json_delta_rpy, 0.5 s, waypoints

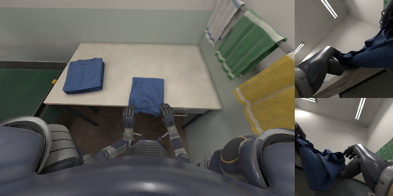R 384 -76 809, 88 47 -4, 4 2 100, 64, tips 15 6 125, 21 85 125, 4 85 125, -12 84 121, -28 86 109. L 378 121 807, 100 1 -3, -3 5 -100, 4, tips 18 -43 122, 20 -64 126, 4 -60 125, -13 -56 122, -28 -56 110. Base. Head 3 60. Camera 98 4 1447, 50 2 -87, 5 -100 0

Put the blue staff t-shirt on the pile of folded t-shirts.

{"right": {"position": {"x": -1.9, "y": 0.9, "z": 2.4}, "grip": 0.50, "thumb": {"thumb_x": 0.0, "thumb_y": 7.8, "thumb_z": 0.1}, "index": {"index_x": 0.0, "index_y": -8.5, "index_z": 0.0}, "middle": {"middle_x": 0.0, "middle_y": -9.0, "middle_z": 0.0}, "ring": {"ring_x": 0.0, "ring_y": -7.0, "ring_z": 0.0}, "little": {"little_x": -0.1, "little_y": -6.5, "little_z": 0.0}}, "left": {"grip": 0.00, "thumb": {"thumb_x": 1.0, "thumb_y": -20.9, "thumb_z": -10.0}, "index": {"index_x": -0.1, "index_y": 19.1, "index_z": -7.0}, "middle": {"middle_x": 0.3, "middle_y": 7.8, "middle_z": -3.3}, "ring": {"ring_x": 0.1, "ring_y": 0.3, "ring_z": -0.5}, "little": {"little_x": 0.1, "little_y": 0.0, "little_z": 0.0}}, "base": {"forward": -0.2, "left": 0.0, "turn_left": 0.0}}
